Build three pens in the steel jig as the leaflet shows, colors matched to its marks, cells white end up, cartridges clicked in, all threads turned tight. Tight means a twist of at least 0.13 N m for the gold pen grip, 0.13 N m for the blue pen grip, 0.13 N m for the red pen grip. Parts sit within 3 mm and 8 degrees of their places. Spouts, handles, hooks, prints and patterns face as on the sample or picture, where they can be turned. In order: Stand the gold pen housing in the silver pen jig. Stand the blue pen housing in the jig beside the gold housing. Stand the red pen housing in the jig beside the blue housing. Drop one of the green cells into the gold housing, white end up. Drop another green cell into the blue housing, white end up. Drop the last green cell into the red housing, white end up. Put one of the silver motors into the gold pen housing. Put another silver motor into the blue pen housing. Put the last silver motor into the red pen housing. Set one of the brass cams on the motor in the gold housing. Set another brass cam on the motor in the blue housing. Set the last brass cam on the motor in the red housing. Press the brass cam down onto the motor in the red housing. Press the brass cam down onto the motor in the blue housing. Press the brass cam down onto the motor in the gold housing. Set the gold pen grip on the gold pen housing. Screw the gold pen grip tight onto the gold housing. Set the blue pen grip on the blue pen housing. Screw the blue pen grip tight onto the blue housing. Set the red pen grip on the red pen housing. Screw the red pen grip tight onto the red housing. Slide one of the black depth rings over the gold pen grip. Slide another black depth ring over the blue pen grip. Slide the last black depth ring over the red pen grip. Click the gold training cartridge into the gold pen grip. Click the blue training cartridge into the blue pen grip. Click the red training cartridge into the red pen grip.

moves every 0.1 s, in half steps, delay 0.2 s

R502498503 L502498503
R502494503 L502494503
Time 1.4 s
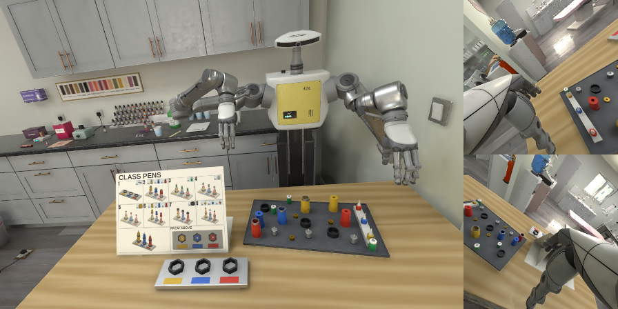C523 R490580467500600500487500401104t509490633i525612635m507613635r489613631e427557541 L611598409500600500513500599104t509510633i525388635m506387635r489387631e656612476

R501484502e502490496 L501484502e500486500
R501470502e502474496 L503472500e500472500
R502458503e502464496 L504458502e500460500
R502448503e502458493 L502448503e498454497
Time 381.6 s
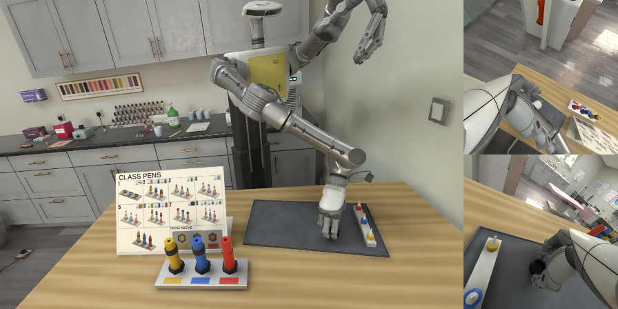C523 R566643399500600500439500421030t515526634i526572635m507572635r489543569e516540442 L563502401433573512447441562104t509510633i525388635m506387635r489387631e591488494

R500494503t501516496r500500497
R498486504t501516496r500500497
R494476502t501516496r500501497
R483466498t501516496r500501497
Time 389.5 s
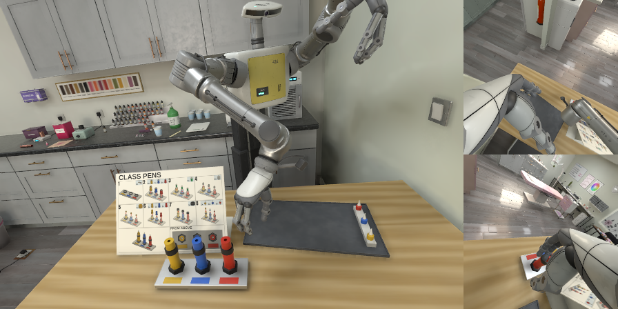C523 R510609376499600500424499435047t513519634i525582636m507582635r489544571e471511435 L563503401432573512447441561104t509510633i525388635m506387635r489387631e591488494

R609516521500482500500e586526495
R610516519500480500500e583528500
R611518521499480498500e582530503
R610516519499480498500
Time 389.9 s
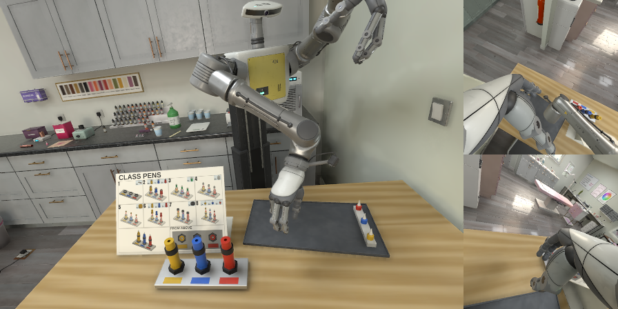C523 R532613380499600500433500425047t513519634i525582636m507582635r489544571e488515434 L563502401433573512447441562104t509510633i525388635m506387635r489387631e591488494

R609516521499482498500
R609518521499482498500
R609516521499480498500
R609516521500480500500
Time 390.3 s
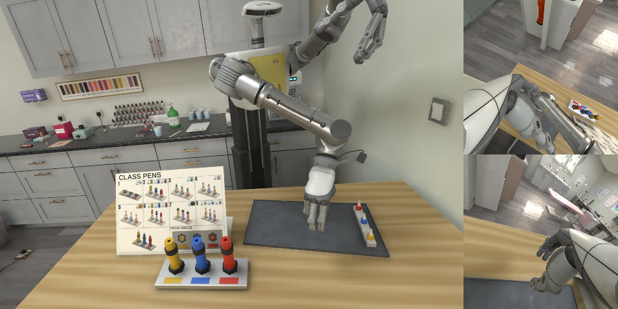C523 R556617383499600500444500417047t513519634i525582636m507582635r489544571e505521436 L563502401433573512447441562104t509510633i525388635m506387635r489387631e591488494

R607518519500480500500
R602524518499482498500
R588528516498484497500
R560530512499488498500
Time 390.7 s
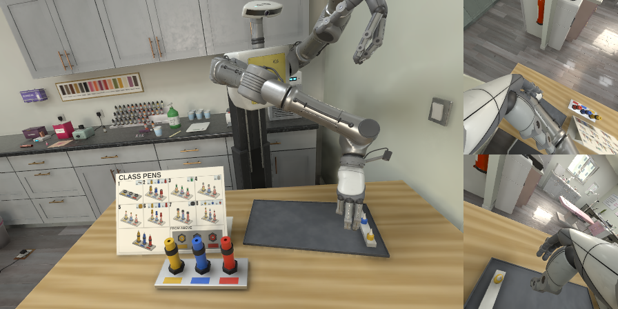C523 R579622386499600501457501410047t513519634i525582636m507582635r489544571e522529443 L563502401433573512447441562104t509510633i525388635m506387635r489387631e591488494

R530528507
R508516504
hold
hold
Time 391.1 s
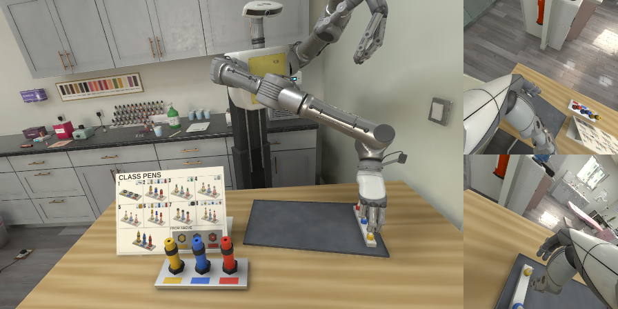C523 R590628388499600501463501407047t513519634i525582636m507582635r489544571e530536448 L563502402433573512447441562104t509510633i525388635m506387635r489387631e591488494

hold
R500516503t500501500i500498500m500499500
R498536504t501504500i500495500m500495500
R498544504i500495500
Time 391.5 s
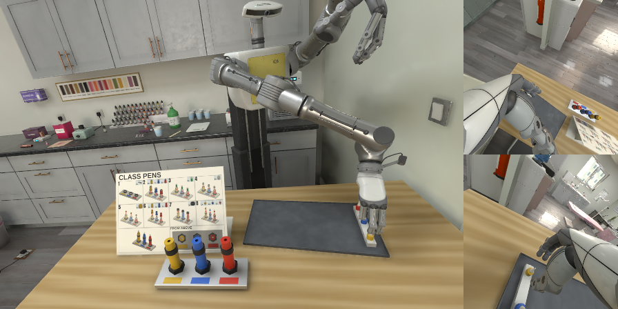C523 R590629388500600501463501407047t513519634i525582636m507582635r489544571e531537448 L563502401433573512447441562104t509510633i525388635m506387635r489387631e591488494

R498536501t501504500i500495500m500495500
R499526506t501503500i500495500m500495500
R499512506t500503500i500495500m500495500
Rt500503500i500495500m500495500
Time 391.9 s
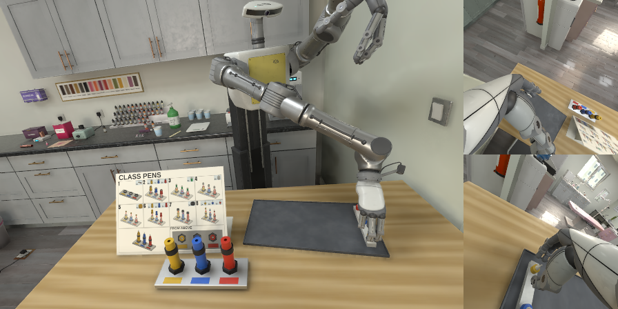C523 R590638388500600501463501407035t514524634i525575636m507576635r489544571e534544452 L563502401433573512447441562104t509510633i525388635m506387635r489387631e591488494

Rt501503500i500495500m500495500
R498496504t501504500i500495500m500495500
Ri500494500m500495500
Rt501504500i500494500m500495500
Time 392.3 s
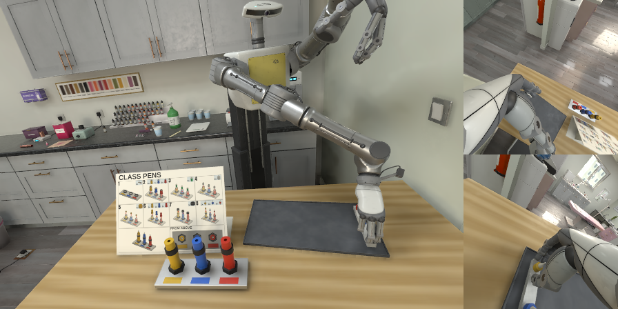C523 R590639388500600501463501407027t515527634i525570636m507570635r489544571e534545452 L563502402433573512447441562104t509510633i525388635m506387635r489387631e591488494

Rt501504500i500494500m500495500
Ri500494500m500495500
Rt501504501i500494500m500495500
Ri500500499m500501500
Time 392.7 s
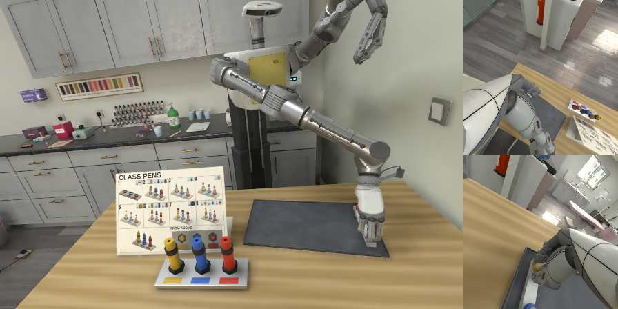C523 R590639388500600501463501407016t515532634i525563636m507564635r489544571e534545452 L563502401433573512447441562104t509510633i525388635m506387635r489387631e591488494

Rt500501500i500497499m500499499
Rt501510496i499493497m500494497r500500499
Rt502519493i498487496m499489495r500500497
Rt502525490i497486494m499487494
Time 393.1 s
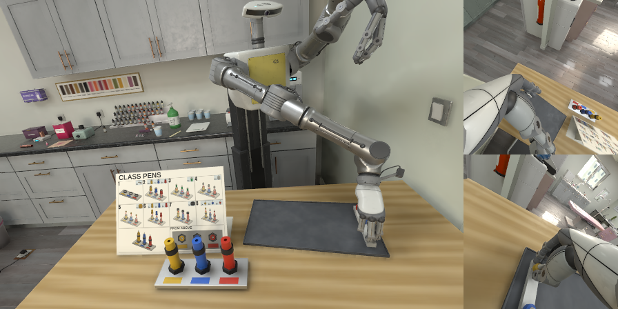C523 R590639388500600501463501407013t516533635i526561636m507563635r489544571e534545452 L563502401433573512447441562104t509510633i525388635m506387635r489387631e591488494

Rt502523491r500500497
Rt502523492i496486495r500500497
R499494506t502523492m500487494r500500497
R499484506t502523492r500500497
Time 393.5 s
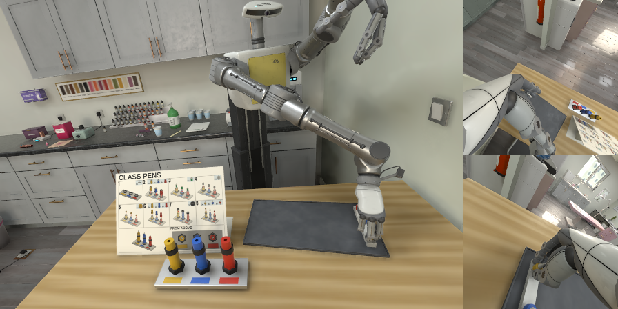C523 R590639388500600501463501407009t516536633i527559635m506562635r489544567e534545452 L563502401433573512447441562104t509510633i525388635m506387635r489387631e591488494

R496470505t502523491i496486494r500501497
R491454504t502523491r500501497
R482444503t502523491
R453440501500504500500t502524491r500501498
